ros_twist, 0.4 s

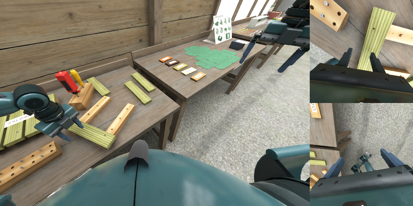R 421 -444 316, 1 1 -100, -64 -77 -1, 110. L 359 309 85, 0 0 -100, 87 -49 0, 54. Base. Camera 108 -10 498, 67 -8 -73, -12 -99 0

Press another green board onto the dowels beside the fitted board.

right_twist: {linear: {x: 0.000, y: 0.000, z: 0.000}, angular: {x: 0.00, y: 0.00, z: 0.00}}
right_gripper: {position: 0.110}
left_twist: {linear: {x: -0.126, y: 0.210, z: 0.005}, angular: {x: 0.00, y: 0.01, z: -0.02}}
left_gripper: {position: 0.076}
cmd_vel: {linear: {x: 0.000, y: 0.000}, angular: {z: 0.000}}
